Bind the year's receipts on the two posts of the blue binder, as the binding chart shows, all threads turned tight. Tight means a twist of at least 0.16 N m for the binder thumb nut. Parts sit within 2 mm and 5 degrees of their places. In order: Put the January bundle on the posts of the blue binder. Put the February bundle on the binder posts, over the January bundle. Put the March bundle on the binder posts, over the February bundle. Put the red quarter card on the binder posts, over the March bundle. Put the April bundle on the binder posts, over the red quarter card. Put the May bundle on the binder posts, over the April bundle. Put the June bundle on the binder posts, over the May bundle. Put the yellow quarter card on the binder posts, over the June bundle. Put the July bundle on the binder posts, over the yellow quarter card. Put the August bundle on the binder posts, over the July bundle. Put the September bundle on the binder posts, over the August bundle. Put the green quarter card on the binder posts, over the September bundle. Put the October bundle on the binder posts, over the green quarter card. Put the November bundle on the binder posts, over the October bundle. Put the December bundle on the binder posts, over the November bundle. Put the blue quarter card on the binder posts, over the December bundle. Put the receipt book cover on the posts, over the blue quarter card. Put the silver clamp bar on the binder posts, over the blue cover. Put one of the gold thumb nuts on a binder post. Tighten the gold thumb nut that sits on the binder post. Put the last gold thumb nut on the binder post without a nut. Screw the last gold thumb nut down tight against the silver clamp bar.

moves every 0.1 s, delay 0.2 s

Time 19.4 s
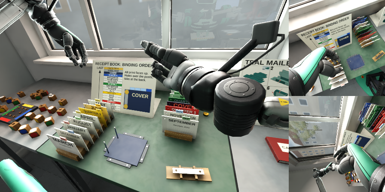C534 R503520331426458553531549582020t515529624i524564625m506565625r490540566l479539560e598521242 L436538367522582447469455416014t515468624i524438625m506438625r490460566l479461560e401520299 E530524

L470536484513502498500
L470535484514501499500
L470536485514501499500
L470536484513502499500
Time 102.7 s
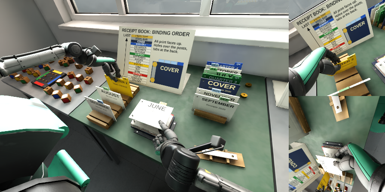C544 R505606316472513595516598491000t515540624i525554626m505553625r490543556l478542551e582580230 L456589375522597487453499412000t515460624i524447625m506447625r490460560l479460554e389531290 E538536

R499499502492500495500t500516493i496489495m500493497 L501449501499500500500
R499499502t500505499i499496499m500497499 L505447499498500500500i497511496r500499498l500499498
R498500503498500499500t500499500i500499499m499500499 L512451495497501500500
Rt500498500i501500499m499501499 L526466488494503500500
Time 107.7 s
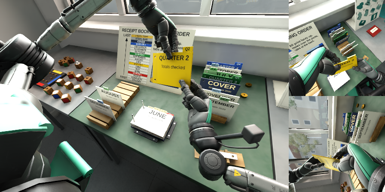C544 R525567327454457578566542562004t515536625i524555626m507556625r490540566l479539560e595567228 L515551344511580441437460434000t515460624i525448625m506447625r490457556l478458551e422533322 E538536

Rt501509497i499495498m499496498r500500499l500500499 Lt503484493i497509496m500507496
Rt502518492i498492496m499493495r500500497l501500497 L500498500t501494498i499503499m500502499
Rt503524489i497489495m499490494 L500497501t500501500i500499500m500499500
Rm499490494r500500497l501501497 L499496502t500501500i500498500
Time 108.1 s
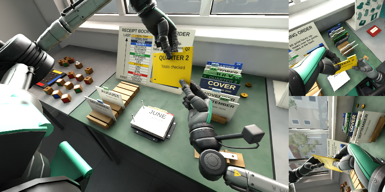C544 R525567327454457578566542562000t515538625i524552626m506553626r490540566l479539559e595567228 L514551344511580441437460434000t515460624i524448625m507447625r490457556l478458551e422533322 E538536

R499502499i496488495m499489494r500500497l501500497 L499494504t500499500i500500499
R497510494498500502500r500500497 L500486512t500500499i500499500m500499500
R494518489495500505500r500500497l500500498 L505481520502500501500t500503500i500496500m500496500e517490507
R490518489490500509500 L521492522508499503500t500506500i500492500m500494500r500502503l500501501
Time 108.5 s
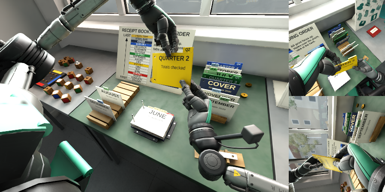C544 R525568326454457578566542562000t515540624i524552626m506553625r490540562l479539555e595567228 L514549346511580441437460434002t515462625i525446625m506445625r490457556l478458551e423533323 E538536

R486513491485500513500r500500497l500500498 L537508521513497504500r500502507l501502505
R484511492482501515500 L545518519515497504500m500497500r500500505l500502504
R484510492482501515500r499501498l500501498 L547521519515496504500i499499500r500500503l501502504
R484510492482500515500 L547522518515496504500r500500502l501501504
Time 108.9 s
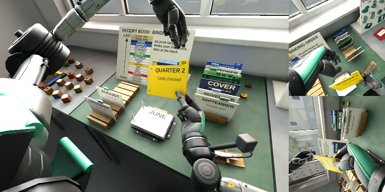C544 R520575322460465585558562553000t515540624i523552626m507553625r491540559l479539553e593571228 L525548356509587451440466428013t515467624i524439625m506440625r490459561l478460554e433530327 E538536

R485509493482500516500 L547522518516496503500l501500504
R486510493481501516500t502522491r500501499l500501499 L547522518517497503500r500500502e539498502
R485510493481501515500 L547522518516497504500r500500502e542497499
R485510493482500515500 L547521518516496504500
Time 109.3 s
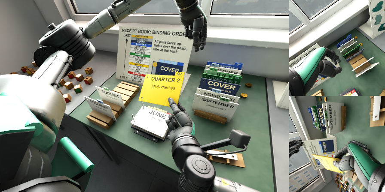C544 R514581319468481593542585532000t515540624i523552626m507553625r490541557l479541552e589574229 L545558364506595471445478419014t515468624i523439625m506439625r490459563l479461559e450530330 E538536

R485510493482500516500r500502499l500501500 L546522518516496503500
R486513493482500515500 L540529515514497502500r500501501
R487517494484500513500 L532536512512498502500
R492521497490500508500 L518537507
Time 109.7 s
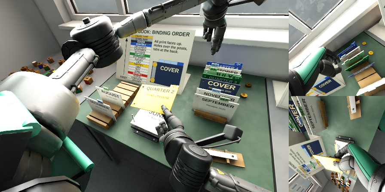C544 R508585317471497596523597510000t515540624i523552626m507553625r490542556l478542551e585577231 L562566372501599489450491414014t515468624i523439625m506439625r490459565l479461559e469530328 E538536

R497522499 L506533502
R499516499499500501500 L500521500
hold
hold
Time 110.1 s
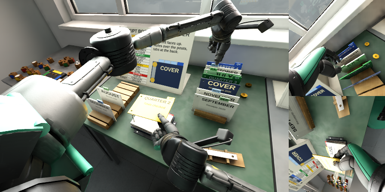C544 R505595315471509595511599494000t515540624i523552626m507553625r490543556l478542551e583580230 L570582376499600499452498412014t515468624i523439625m506439625r490460566l479461559e478535326 E538536

hold
R499502501500501500500 L499509501501499500500e498500500
R498505501499502500500 L499518502501498500500
R497507501498502500500 L499520501501498499500
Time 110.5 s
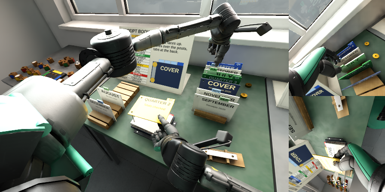C544 R505596315471509595510599494000t515540624i523552626m507553625r490543556l478542551e583580230 L570583376500600499452499412014t515468624i523439625m506439625r490460566l479461559e478536326 E538536

R497507500 L499517500
R498506500499501500500 L499513500
R499506500 L500510500t500498500i500502500m500503500
R500507499 L500507500t500495500i500504500m500505500
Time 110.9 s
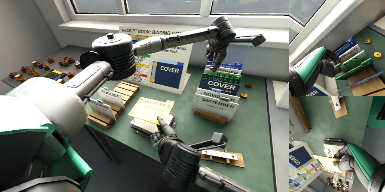C544 R504599315473510596510599492000t515540624i523552626m507553625r490543556l478542551e581581230 L570590376500600500454500411014t515468624i523439625m506439625r490460566l479461559e478539326 E538536

R500507499 L500504500i500504500m500505500
Lt500496500i500504500m500505500
R500501500 Lt500496500i500504500m500505500
Lt500496500i500504500m500505500
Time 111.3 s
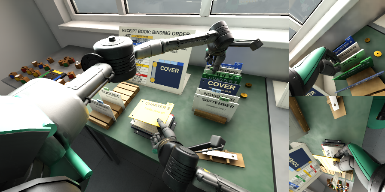C544 R504602315474511596510599491000t515540624i523552626m507553625r490543556l478542551e581582230 L570594376500600500454500411006t515463624i523443625m506444625r490460566l479461559e478540326 E538536

Lt500501500i500505500m500500499
Lt500495498i500501499m500503498
Lt501486495i499504498m499507497r500500498l500500498
Lt502477491i498507496m499510495r500500497
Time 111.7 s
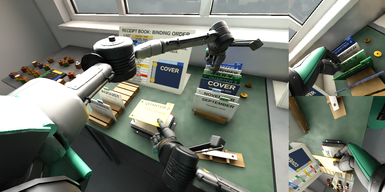C544 R504602315474511596510599491000t515540624i523552626m507553625r490543556l478542551e581582230 L570594377500600500454501411002t515463625i524447626m506446625r490460566l479461559e478540326 E538536

Lt503477490i498509496m499511494l501500497
R500500500 L500498500t503478491r500500497
R500504501498500497500 L500489500i498509496m499511494r500500497l501499498
R499509502496500493500 L500478499l500500498
